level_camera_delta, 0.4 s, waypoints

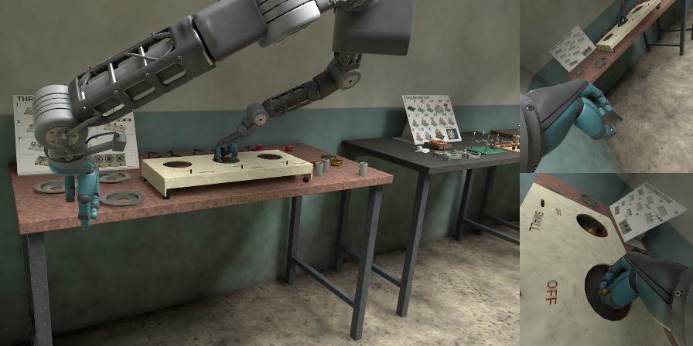R -100 436 1616, 0 100 -1, -100 0 9, 6, tips 10 36 124, 23 57 124, 6 58 124, -10 43 55. L -291 312 748, 1 100 0, 23 0 -97, 27, tips 15 -26 125, 24 -68 125, 6 -68 125, -10 -40 66. Base. Camera 490, 2 27 96, 100 -6 0

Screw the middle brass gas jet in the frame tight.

R499500502501501500494t512521492i498494498m499491496r500499501 L499500501500500500501t500500500i500501500m500501500r500500500
